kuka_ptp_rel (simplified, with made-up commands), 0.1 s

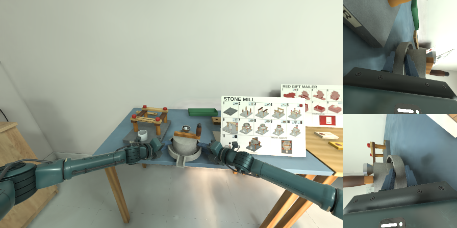R joints 57 45 -77 92 -144 12 -81, 613 -109 39, 72 60 -35, 1 -51 -86, 28. L joints 64 40 -87 91 11 -15 129, 615 68 40, 72 -59 -35, -1 -51 86, 28. Torso joints 279. Base. Camera 119 7 477, 89 7 -45, 8 -100 0

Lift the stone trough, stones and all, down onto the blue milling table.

R: PTP_REL {A1 0.08, A2 0.00, A3 -0.01, A4 0.02, A5 0.07, A6 0.02, A7 -0.02}
R: GRIP(37.9)
L: PTP_REL {A1 0.15, A2 0.01, A3 -0.11, A4 0.04, A5 0.21, A6 0.09, A7 -0.04}
L: GRIP(42.8)
